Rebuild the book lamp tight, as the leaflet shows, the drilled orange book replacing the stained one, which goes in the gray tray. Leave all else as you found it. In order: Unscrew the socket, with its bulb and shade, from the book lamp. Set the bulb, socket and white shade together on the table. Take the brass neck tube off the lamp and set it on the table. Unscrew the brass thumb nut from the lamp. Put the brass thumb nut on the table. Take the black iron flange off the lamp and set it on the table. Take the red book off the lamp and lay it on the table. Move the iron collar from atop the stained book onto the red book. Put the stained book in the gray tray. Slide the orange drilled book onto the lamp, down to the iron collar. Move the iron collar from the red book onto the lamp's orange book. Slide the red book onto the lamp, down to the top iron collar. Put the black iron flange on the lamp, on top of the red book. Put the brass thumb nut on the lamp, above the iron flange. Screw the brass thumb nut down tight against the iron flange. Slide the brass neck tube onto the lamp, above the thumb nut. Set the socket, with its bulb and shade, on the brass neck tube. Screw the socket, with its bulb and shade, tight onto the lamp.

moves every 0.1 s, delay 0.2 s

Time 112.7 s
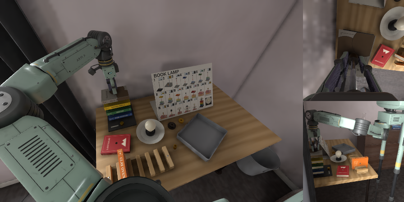C544 R443602375500600500546500411025e417552290 E480544

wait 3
R500499500
R500497500
R500495500
R500493500
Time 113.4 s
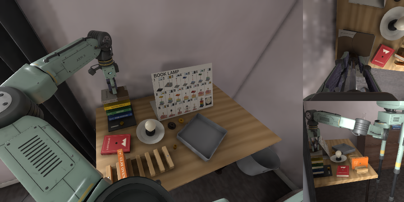C544 R443602375500600500546500411025e417552289 E480544

R500493500
R500493500
R500494500
R500494500
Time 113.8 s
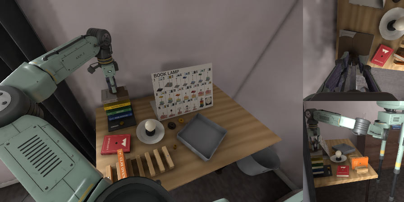C544 R443600375500600500546500411025e418551290 E480544

R500494500
R500493500
R501493500
R501494500
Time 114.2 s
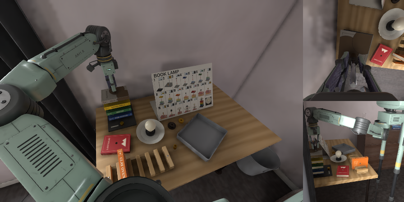C544 R443597375500600500546500411025e418550290 E480544

R500494500
R500494500
R500494500
R500495500e501495498
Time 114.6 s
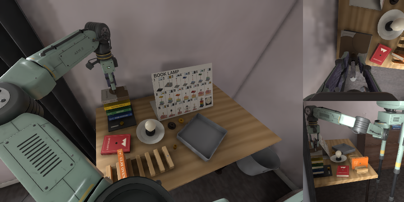C544 R443594375500600500546500411025e419549290 E480544

R500497500
hold
hold
R500490500
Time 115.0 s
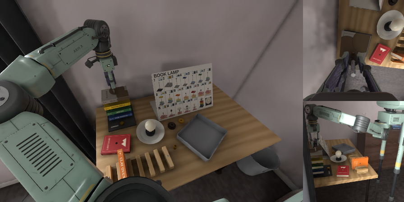C544 R444593375500600500546500411025e419548290 E480544

R500481500
R500473500
R500471499e508486500
R500470500e509485500
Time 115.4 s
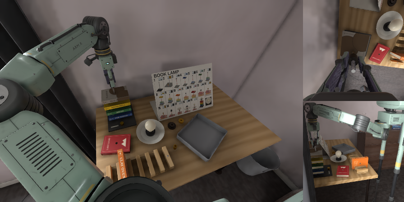C544 R444589375500600500546500411025e420547290 E480544

R500469499e509486500
R502471495500499500500e507487498
R504474488500498500500e503487492
R507482473500495500500e493488478
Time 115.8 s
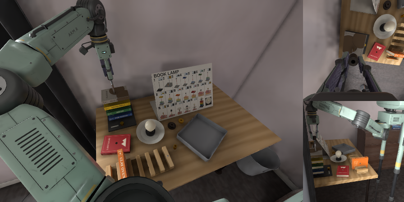C544 R443577375500600500546500411025e423541291 E480544

R512492458500492500500e485490465
R514501449500490500500e479500461
R515507447499490499500e478509463
R514515448499489499500
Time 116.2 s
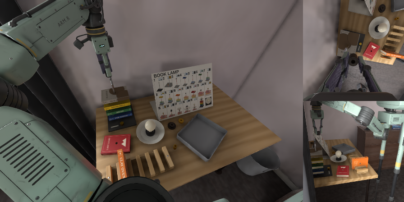C544 R447570362499600501553501415025e419536278 E480544

R514523450499489499500
R513530454499490499500e485509464
R512536459499490499500e488509467
R511541464499491499500e489512470
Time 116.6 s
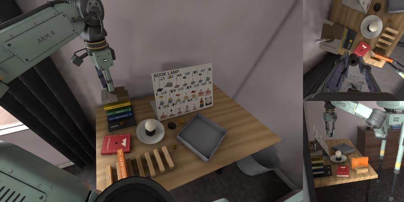C544 R453575343499600501564502423025e413539266 E480544

R509545469499492499500e490514475
R507549475499494499500e490518482
R505553482500496499500e491520488
R503555490500498500500e491522495
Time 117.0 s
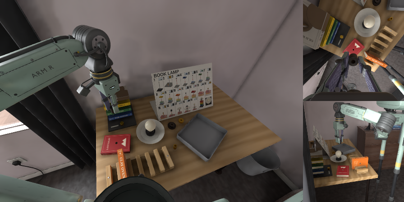C544 R457591328500600500573501432025e408544253 E480544

R501555496500499500500e492522501
R501555499e493522505
R501556499e494523506
R500552500e495523507
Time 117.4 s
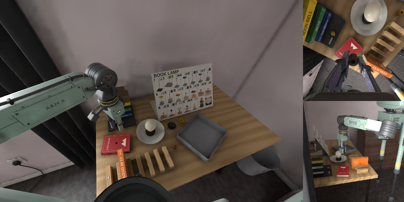C544 R459618323500600500576500435025e404555251 E480544

R500549500e496523508
R500536500e496517504
R501525499e498512503
R500515500e499507502
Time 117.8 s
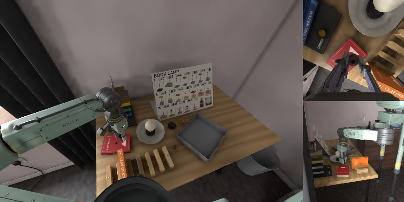C544 R459637323500600500576500435025e402562254 E480544

R500510500
R500505500
hold
R500500500
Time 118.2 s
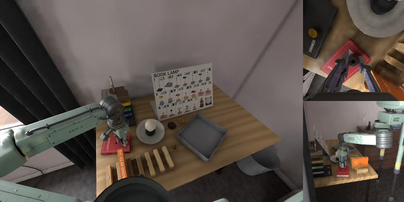C544 R459645323500600500576500435025e402566255 E480544

hold
R499500500500500500519
R500500500
hold
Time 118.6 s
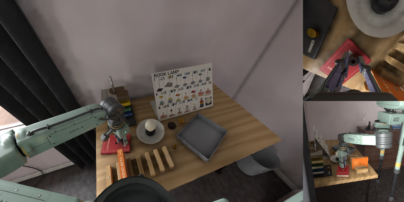C544 R459645323500600500576500435026e402566255 E480544

hold
hold
hold
hold
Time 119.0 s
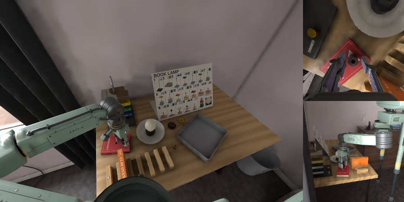C544 R459645323500600500576500435044e402566255 E480544

hold
R500490500
R500479500500500500505
R500464500
R500454500500499499513e504477491
R499447500501499499500e506473489
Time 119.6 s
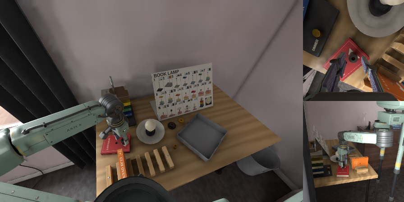C544 R459639323500600500576500435044e402564254 E480544

R499447500501500499522
R498446503501502499500
R496446507500503499523
R493449514500505499500e506483504
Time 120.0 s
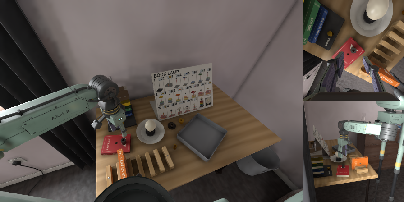C544 R459615323501600502576501435060e404554249 E480544

R490452520500507499514e506484510
R486455527501510499500e506488516
R482460531501511499513
R480465535501513499500
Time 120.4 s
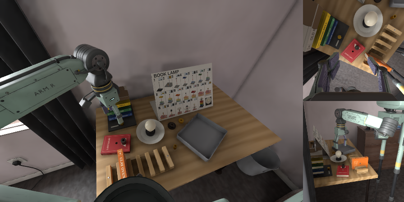C544 R455597329503600502571500429081e406549251 E480544

R479467538501514499514
R478473540501514499500e509496532
R476480543501514500513e510497534
R474488545501514500500e511501536
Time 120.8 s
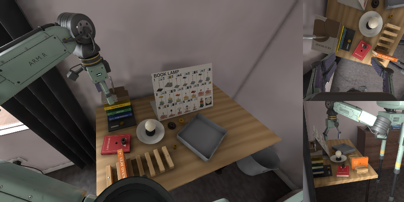C544 R447582344505600503556500417098e408547261 E480544

R473495548501514500514e512504539
R474504546501513499500e512508537
R477511542501511499510e511510533
R485519526501507500500
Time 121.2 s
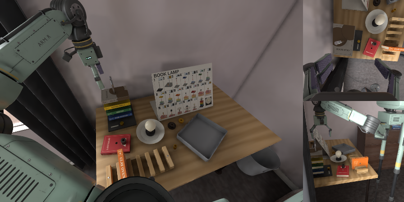C544 R435578364508600502536499407117e414548280 E480544

R493521512
R498515503
R499506500
R499501500
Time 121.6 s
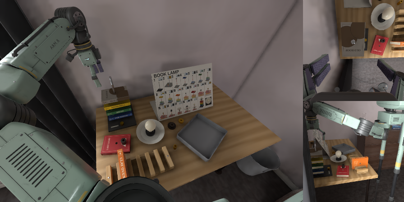C544 R431585371509600502530499405120e414553285 E480544

hold
hold
hold
R500509500
R500518500500500500496
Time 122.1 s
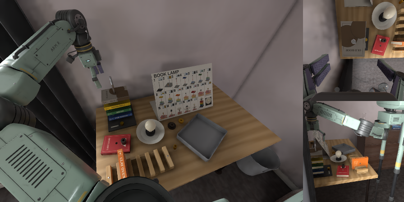C544 R431585371508600503530500405120e414553285 E480544

R500526500e494512495
R500529500500500500493e494512496
R500531500e494514496
R500531500e494516496
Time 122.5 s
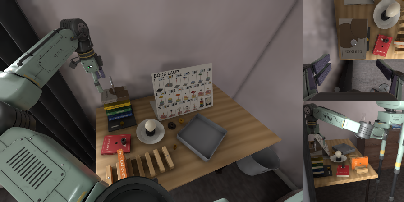C544 R431593371508600503530500405115e413556284 E480544

R500530500e495515497
R501528500500500500495e496514499
R500523500e497510499
R500516500
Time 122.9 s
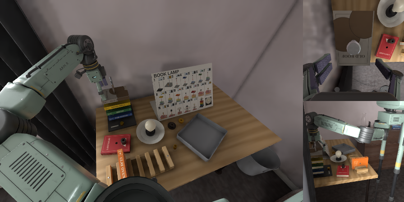C544 R431605371508600503530500405112e410562283 E480544

hold
R500502500
hold
R500500500500500500480
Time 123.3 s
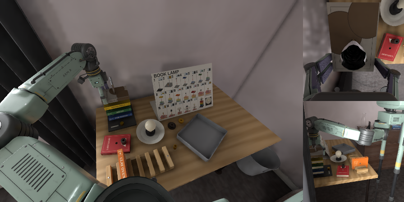C544 R431611371508600503530500405108e409565282 E480544

R500501500
hold
hold
hold
hold
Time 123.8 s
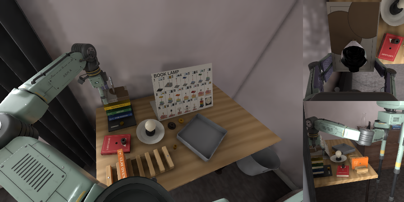C544 R431611371508600503530500405100e409565282 E480544

hold
hold
hold
hold
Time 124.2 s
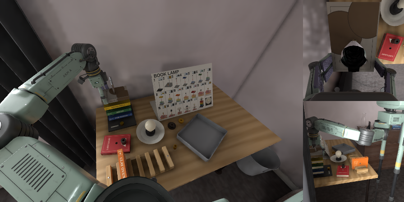C544 R431611371508600503530500405100e409565282 E480544

R500492500
R500484500
R500476500
R500473500
R500475500
R500480500500500499500e504488502
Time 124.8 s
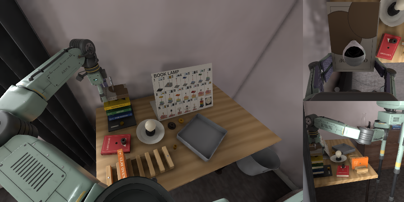C544 R431606371508600502530500405100e410563283 E480544

R500487500
hold
hold
hold
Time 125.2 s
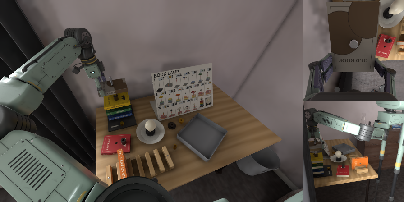C544 R431598371508600502530500405100e412558283 E480544

R500499500
R500498500
R500496500
R500494500
R500493500
R500494500
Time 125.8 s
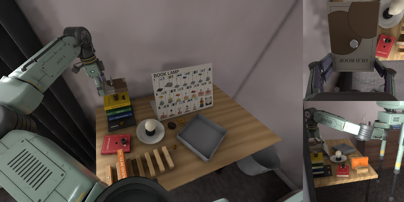C544 R431597371508600502530500405100e412558283 E480544

R501494500
R501493500
R500493500
R500493500
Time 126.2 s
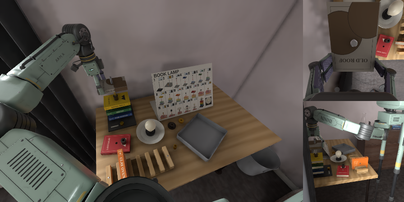C544 R431595371508600502530500405100e412557284 E480544

R500494500
R500493500
R500493499
hold
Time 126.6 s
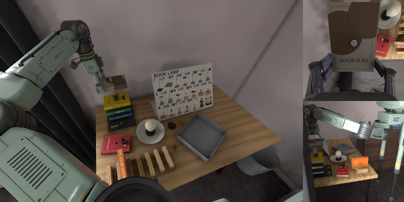C544 R431592371508600502530500405100e413556284 E480544

R500498500
hold
R500499500
hold
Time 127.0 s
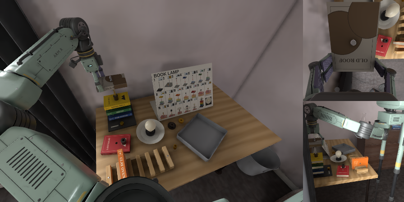C544 R431590371508600502530500405100e413556284 E480544

R500493500
R500484500
R500476500e506486501
R500472499e507483502
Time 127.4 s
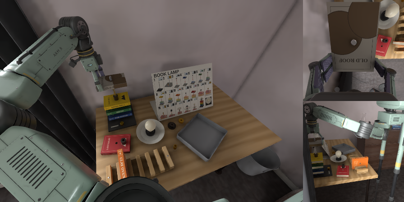C544 R431589371508600502530500405100e413555284 E480544

R502471499e508483502
R506471498e508485503
R519478494500498500500
R534487489500496500500
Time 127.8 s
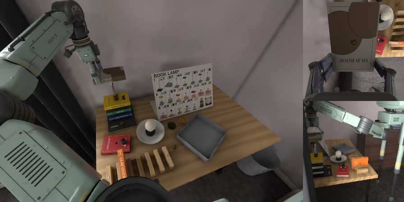C544 R432576371508600502530500405100e417548286 E480544

R545495485500495500500
R551499483500495499500e499495493
R552504482500495499500e500494495
R551507482500495499500e501495498
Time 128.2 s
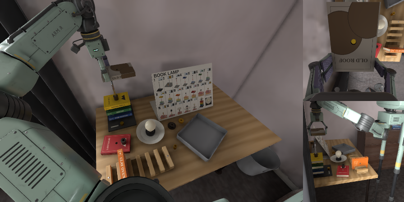C544 R447573366507600503536500407100e417546284 E480544

R551511483500495498500e502496500
R550514483500495498500e504497503
R550516483500495499500e505498506
R551518483500495499500e504508515
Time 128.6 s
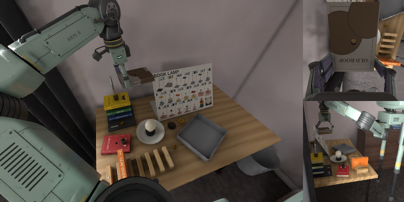C544 R467577359507600504542501409100e418543283 E480544

R551518483500495499500e505511519
R550518483500495498500e509506519
R550517483500495499500e512503520
R549516484500495499500e514510526
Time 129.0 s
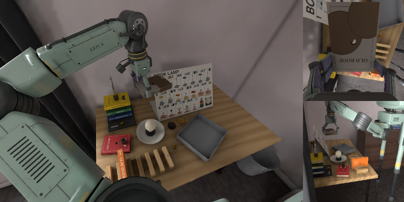C544 R491585351507600505550501413100e421544290 E480544

R550517483500495499500
R549517484500495499500e520506527
R550517483500495499500e524510531
R550518483500495499500e527509531
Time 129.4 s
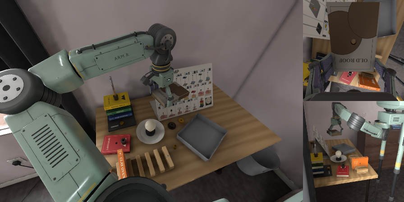C544 R509592345506600505556501417100e426546298 E480544

R550518483500495499500e530501527
R549516484500495499500e533507529
R550517483500495499500e537512531
R549518484500495499500e539507526
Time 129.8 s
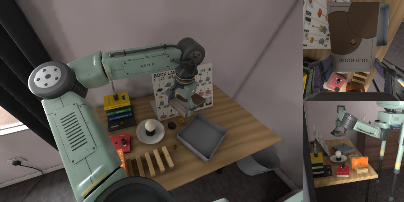C544 R532600338506600506563501422100e441549314 E480544

R548520483500496499500e540501521
R545522484501496499500e540501518
R537532487501496499500e534507516
R526542491e524513513
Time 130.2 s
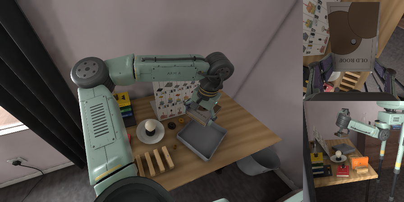C544 R550608332506600505567500426100e454551322 E480544

R514550495500499498500e513520510
R505552499e505523508
R500545500e501522506
R499533501e501516504
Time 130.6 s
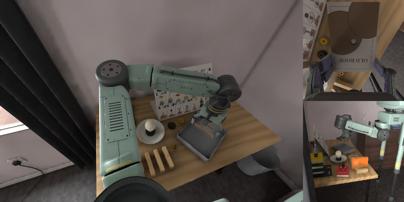C544 R560626328506600506570500428100e466555328 E480544

R499518501
hold
R499500500
hold
